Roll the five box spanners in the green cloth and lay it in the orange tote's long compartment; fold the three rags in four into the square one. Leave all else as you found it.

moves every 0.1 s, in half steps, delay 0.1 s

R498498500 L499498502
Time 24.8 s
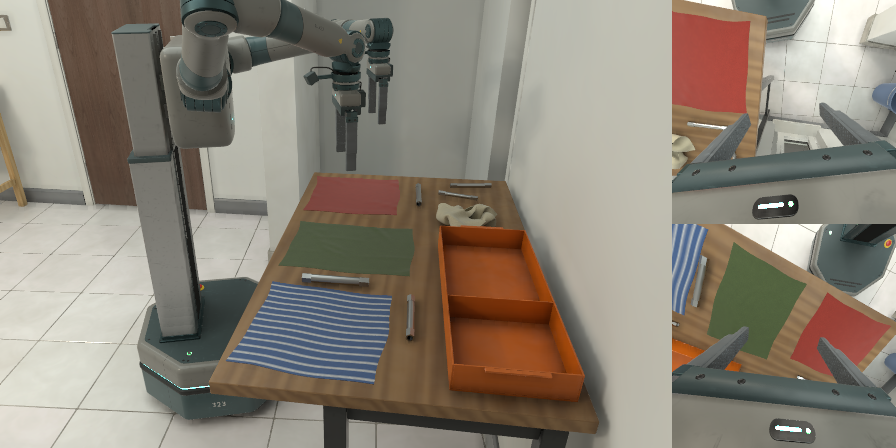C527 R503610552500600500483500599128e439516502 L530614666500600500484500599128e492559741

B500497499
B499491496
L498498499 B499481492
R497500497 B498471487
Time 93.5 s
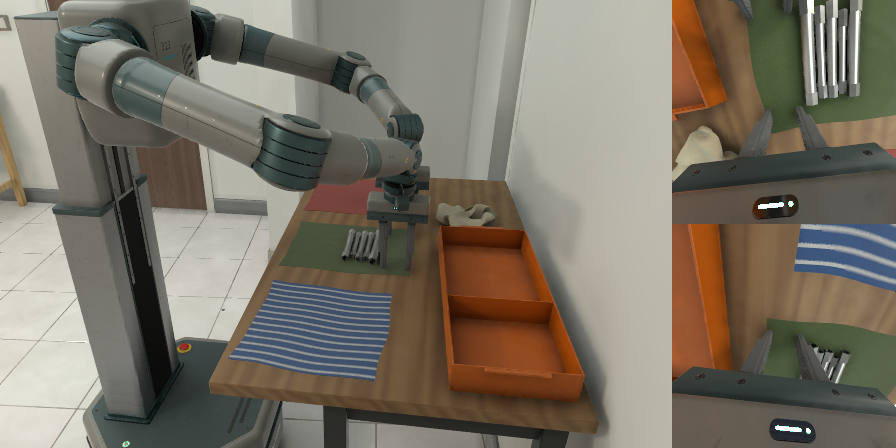C527 R531656502501600505401500517044e480564434 L537656541500600495401501517044e506569621

L496508501
R496504501500500500496 L496508501500498502495
R494504501 L494506501
R492504502500500500496 L494504501500500500497
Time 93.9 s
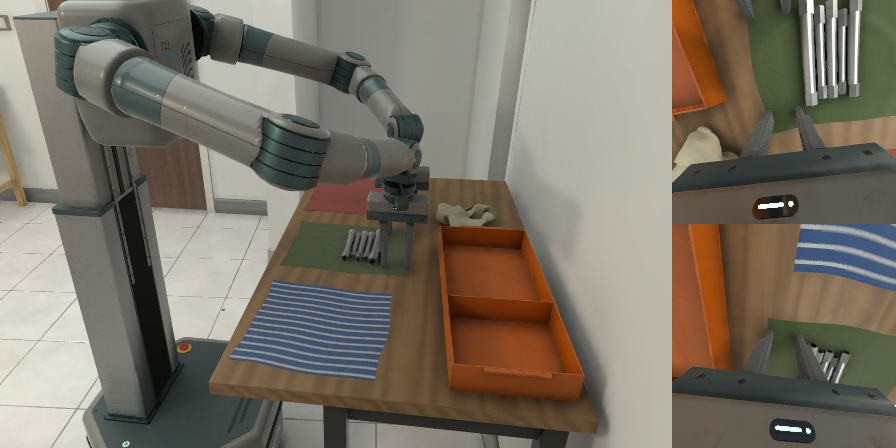C527 R531656502501600504401501517040e480564434 L537656541499600495401500517040e506569621

L492504502500500500500
R492506500500498500497 L490504502500500500496
R492504500 L490504502
R490504500500500502496 L490504502500500500496
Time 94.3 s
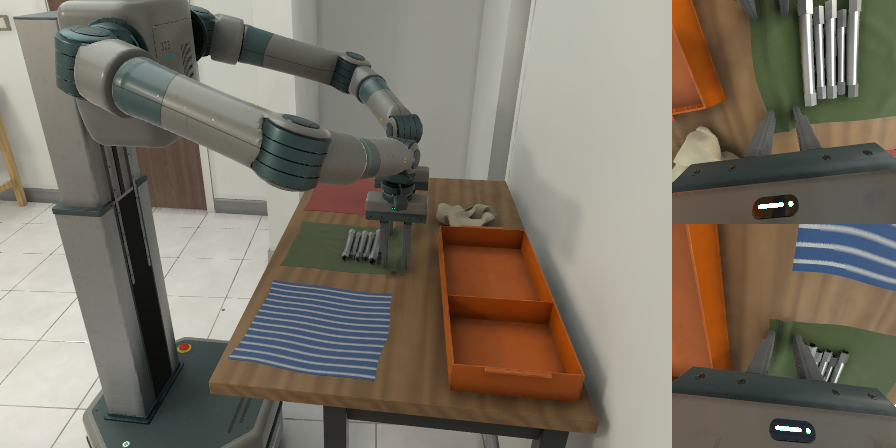C527 R530656502502600504401501516033e480564434 L537656541500600495401500517033e506569621

hold
R492504500500500500497 L492504502500500500497
R492504500 L490504502
R490504500500500500496 L490504502500500500496
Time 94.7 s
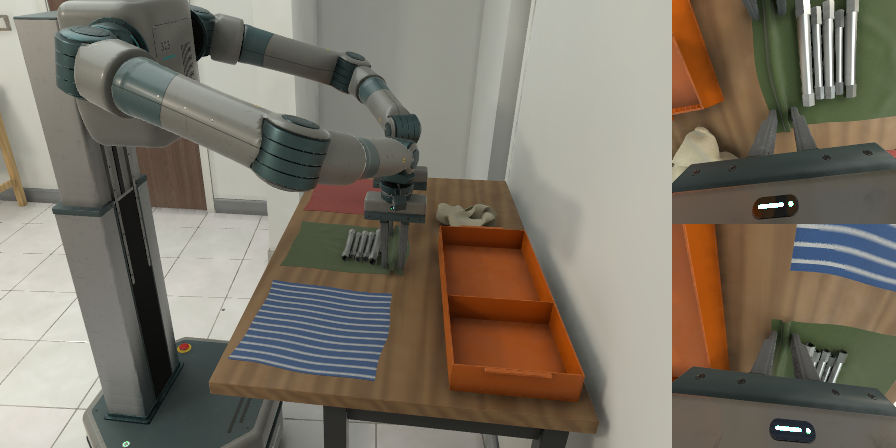C527 R529656502502600504401501516026e480564433 L536656541500600495401501517026e506569622

hold
R492506500500500502496 L492506502500500500496
R492506500 L492504502
R492504500500500500496 L492504502500500502497
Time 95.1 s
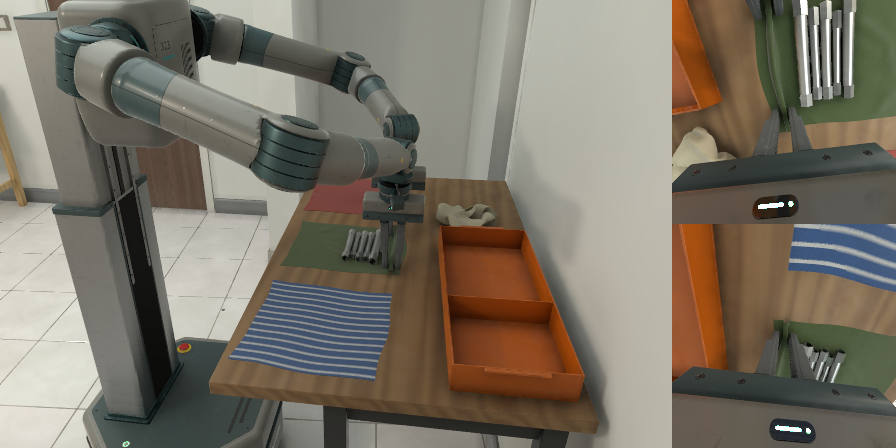C527 R528656502501600505401501516019e479564433 L535656541500600495401501517018e505570622

R488504501 L488504503
R486506501500500500493 L488506503500500500492
R488506501500500502493 L488504503498500500492
hold
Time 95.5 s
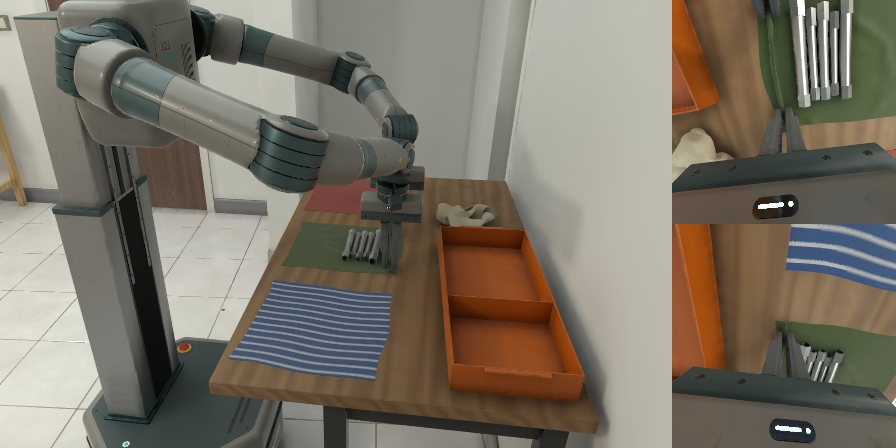C527 R527656502502600504401501516008e479564432 L534656541500600495401501517008e505570623

R494504501
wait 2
R496506501
L496506501
hold
R496504501 L496504501
hold
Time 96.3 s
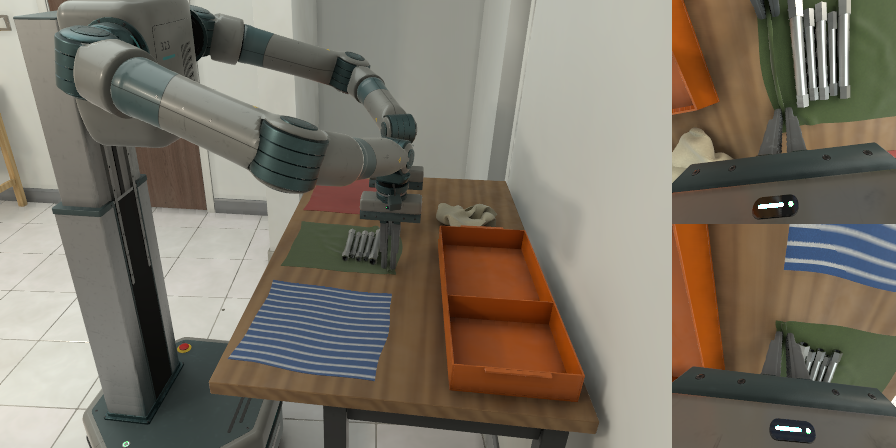C527 R527656502501600504401500517008e479564432 L534656541500600495401500517008e505570623

hold
R496506501
hold
R496504501
L496506501
hold
R496506501 L496504501
hold
hold
R496504501
L496506501
hold
R496506501 L496504501
hold
hold
R496504501
hold
L496506501
R496506501
L496504501
hold
R496504501
hold
hold
R496506501
hold
hold
R496504501 L496506501
hold
hold
R496506501 L496504501
hold
hold
hold
R496504501
L496506501
hold
R496506501 L496504501
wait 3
R496504501
L496506501
hold
hold
R494498501501500498500 L492498502500500500500
R490492500 L490492502500500498500
R486482501501500494500 L484482504501500494500
R482472502500500492500 L482472504500500492500
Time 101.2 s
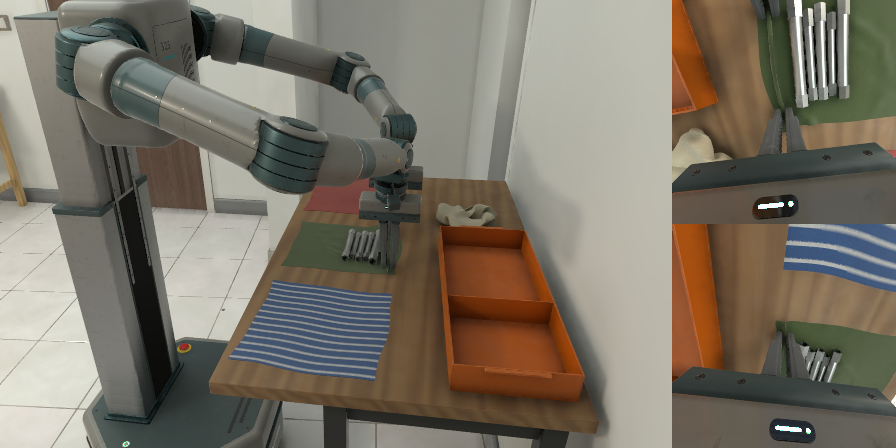C527 R526655502502600505401501517008e478564431 L533656542500600495401501517008e505569624

R478468503499500486500 L479468505499500488500
R476470504498500484500 L477468506498500484500
R472474505498500482500 L475474506498500482500
R472478503497500480500 L472476505497500480500
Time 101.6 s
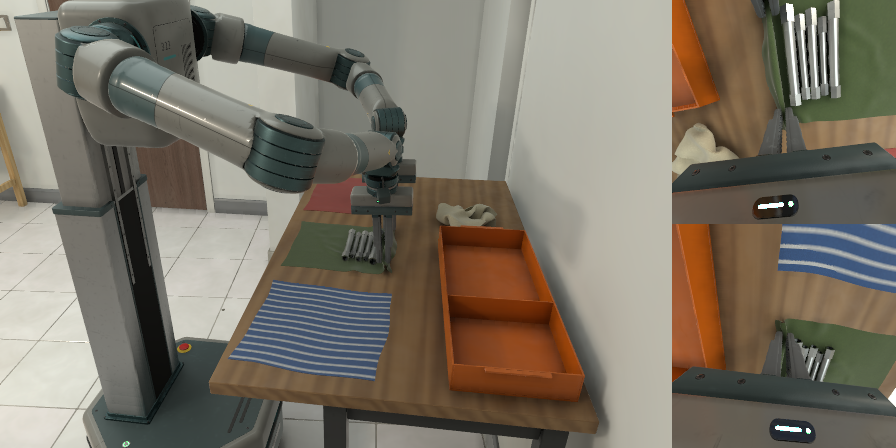C527 R523651503509599504402508516008e477562427 L530651542507600494402508517008e505567628

R470482503495500479500 L470480505497500478500
R468484504494500477500 L468484505494500477500
R466488504494500477500 L466488506496500476500
R466492504496500476500 L465492506497500478500
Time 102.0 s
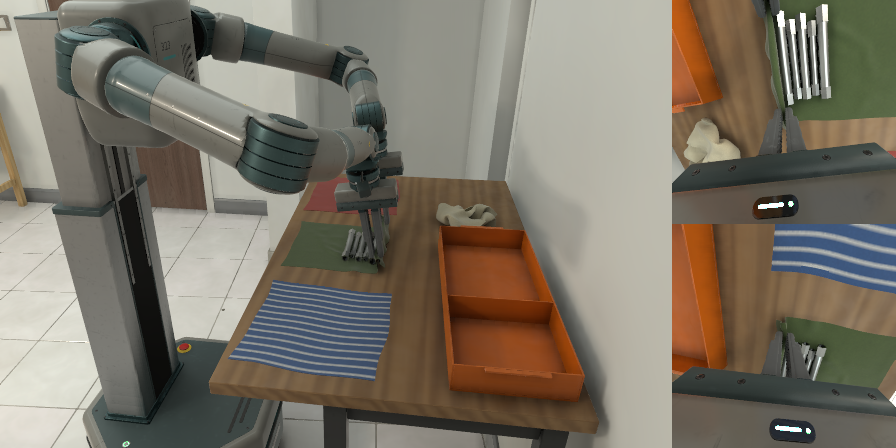C527 R519648503521598502403520516008e475561425 L526648543519598492403520517008e504567632

R466494504497500478500e492510494 L466494506497500478500
R466496504497500478500e495508497 L466494504497500478500
R466494504495500479500e496514499 L466494504496500476495
R465496506497500478500e497516503 L464496504496500476500
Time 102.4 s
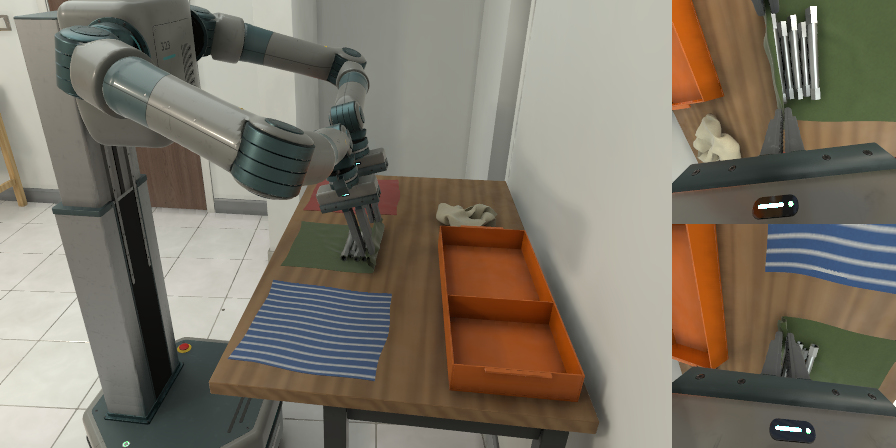C527 R514647504533594500407532516008e474563423 L521647544530595490407532516004e502569634

R465496506495500479500e497522503 L464496504494500477500
R466496506497500478500 L466498504495500479500
R474496504 L474498502
hold
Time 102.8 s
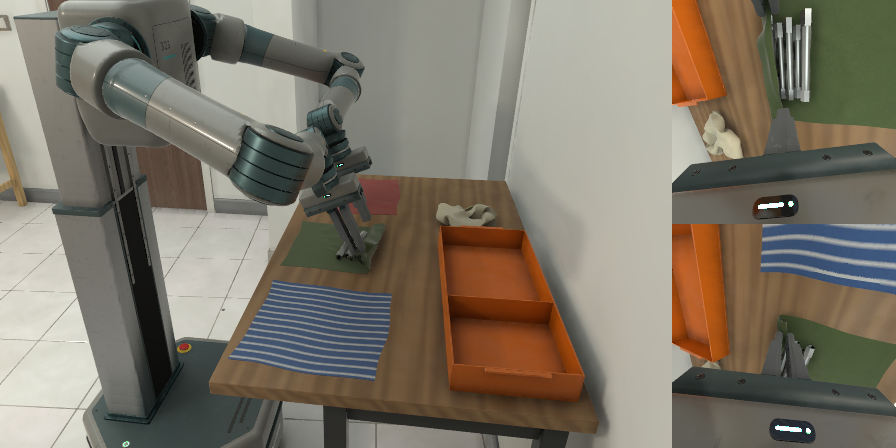C527 R509647505544590498411543515008e473566424 L516647544542590488411543515000e501573635

hold
hold
L498498500
hold
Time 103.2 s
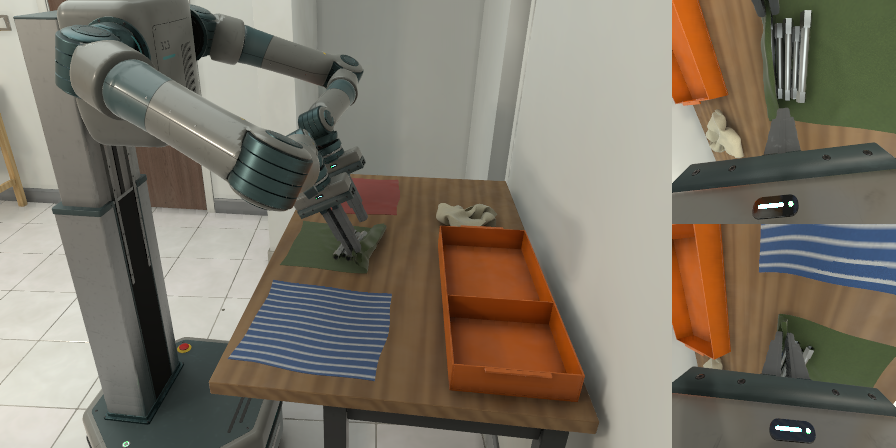C527 R508647505546589498412545515008e473567424 L515647544544589487412545515000e501574635

hold
R506498499501500506500 L502496501501500504500
R516498498501500514500 L507496502502500510500
R528496495503500522500 L514492505504500518500
R534496496505500530500 L516490506506500523500
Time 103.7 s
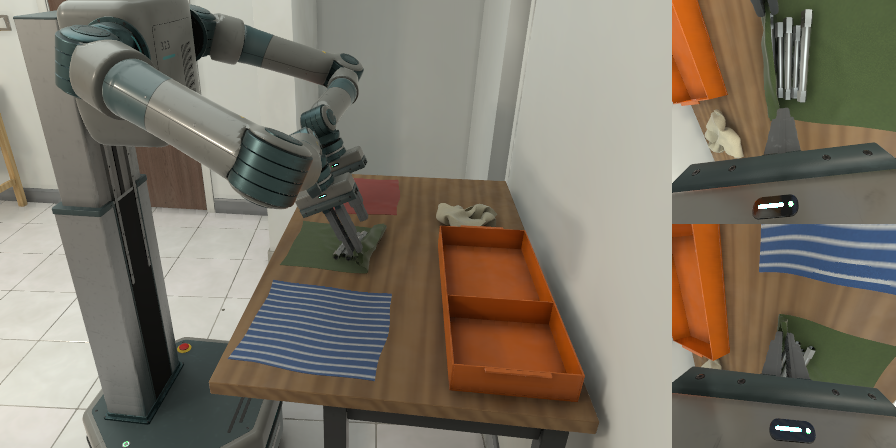C527 R510647504541591498410540515008e473565424 L515647545540591488410541515000e501572635

R538498497505500532500 L518490508504500526500
R542500496506500534500 L518490508505500528500
R542504496505500532500 L518492506505500528500
R542508496505500530500 L519492504505500528500
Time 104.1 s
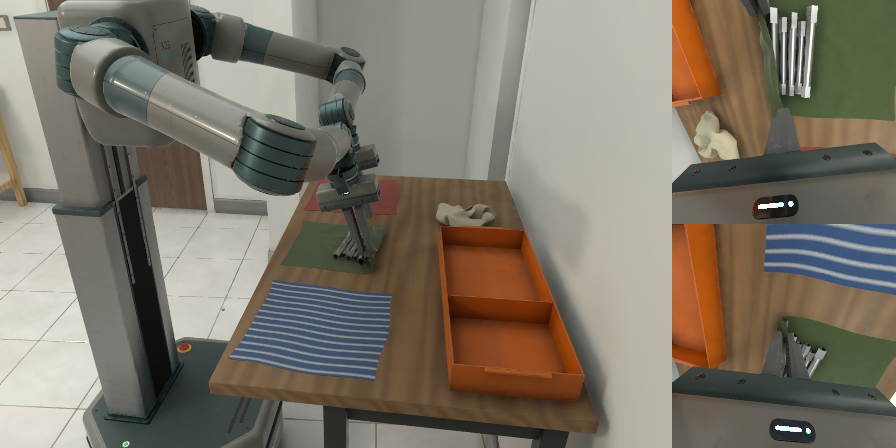C527 R516647504524597501404523516008e475560425 L519646546526596491405528516000e502567636

R540512497507500527500 L519494502503500528500
R540516495506502525500 L518496500503500528500
R538522495506502523500 L518498500503500528500
R534526496505500519500 L518498500505500528500
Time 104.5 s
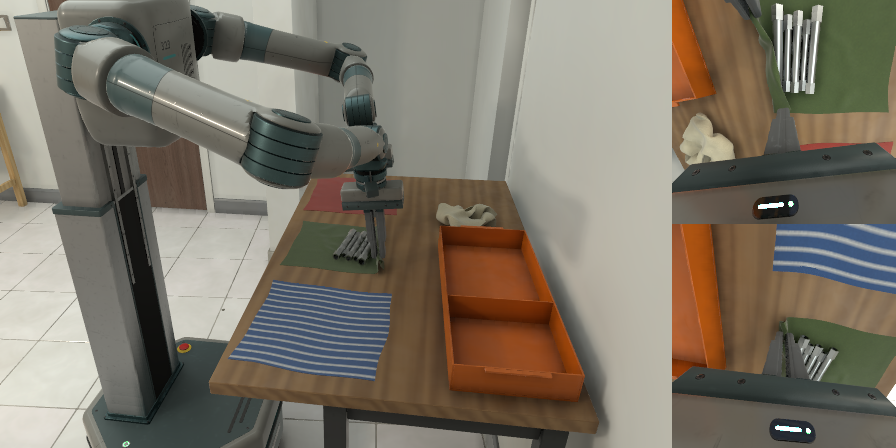C527 R523650503509600504402508517007e477560428 L522645546511599493402512517000e504565634

R526528496502500516500 L516498500504500524500
R518522498503500512500 L511496502502500518500
R508514500 L504498501
R502506500500500502500 L500498502
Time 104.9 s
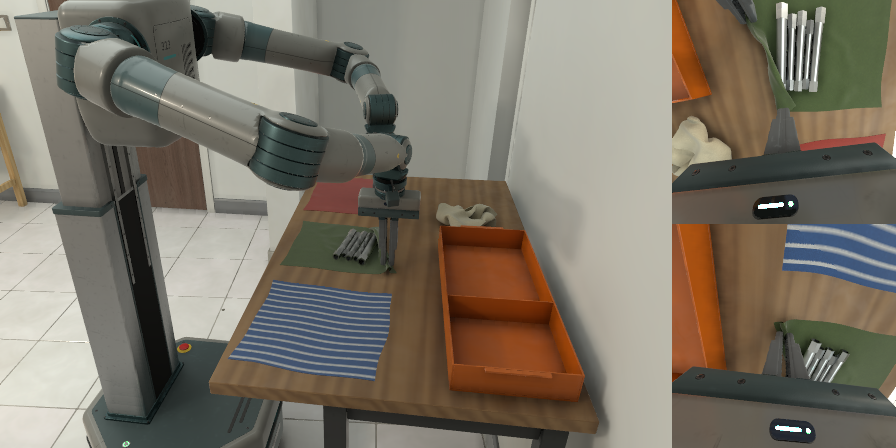C527 R527654502501600505401500517007e479563431 L524645546500600495401501517000e505564631

hold
L498498500
hold
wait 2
L500504500
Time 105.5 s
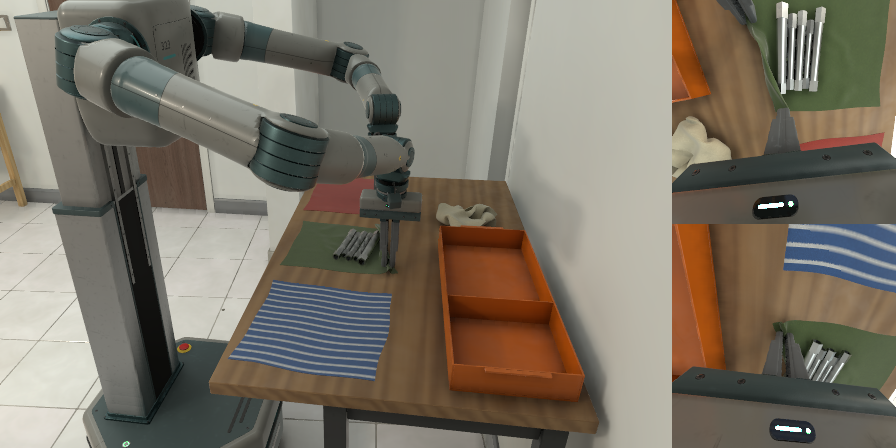C527 R527654502501600505401500517007e479563432 L525645546500600495401500517000e505564631

R498500500 L502512501502500500500
R498500500498500500500 L505522503
R498502500 L507528502504500501500
R498502500 L507532504504500499500
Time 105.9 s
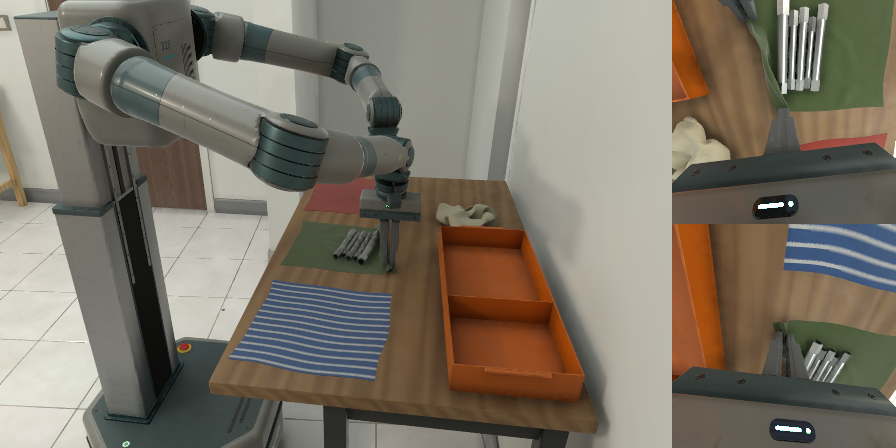C527 R527655502501600505401500517007e479563432 L525648547499600496401500517000e505565630

R500502500498500500500 L507532502504500499500
L505528503504500499500
R498502500498500500500 L504520501
L502512501
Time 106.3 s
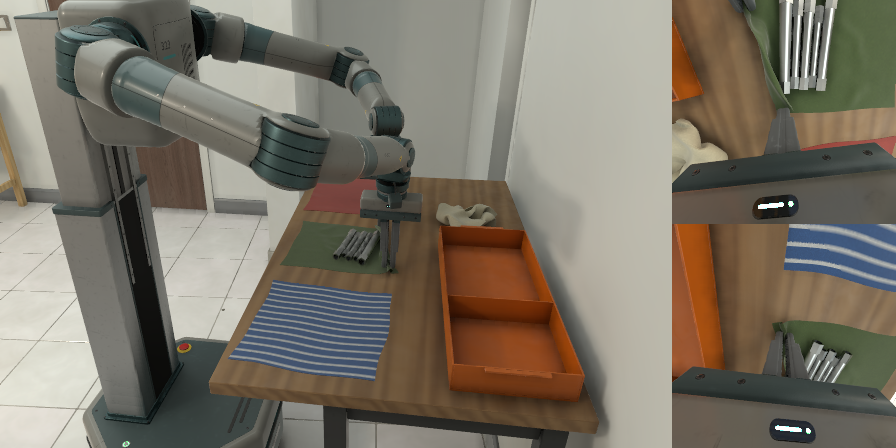C527 R527655502501600504401500517007e479563433 L527653547499600498401500517000e504568628

hold
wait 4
L498500500
hold
L498502500
